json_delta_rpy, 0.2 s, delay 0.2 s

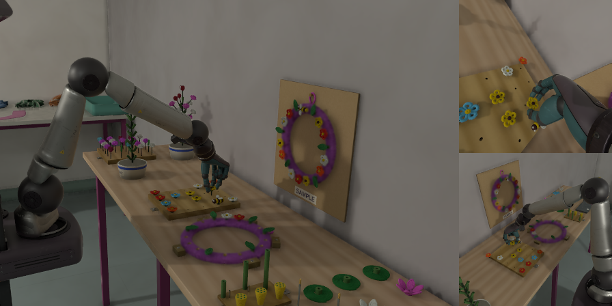R 585 -19 62, 0 0 -100, 89 45 0, 24, tips 15 27 124, 24 66 125, 6 67 125, -9 40 59, -21 40 54. Base. Camera -92 -1206 557, 51 82 -26, 85 -52 3

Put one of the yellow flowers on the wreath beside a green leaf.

{"arm": {"position": {"x": -20.9, "y": -27.3, "z": 5.8}, "rotation": {"roll": -0.1, "pitch": 0.0, "yaw": 9.3}, "grip": 0.10, "thumb": {"thumb_x": 0.1, "thumb_y": 1.5, "thumb_z": -0.5}, "index": {"index_x": -0.3, "index_y": -1.0, "index_z": -0.1}, "ring": {"ring_x": -0.4, "ring_y": 0.5, "ring_z": -1.0}, "little": {"little_x": -0.2, "little_y": 0.6, "little_z": -1.1}}}
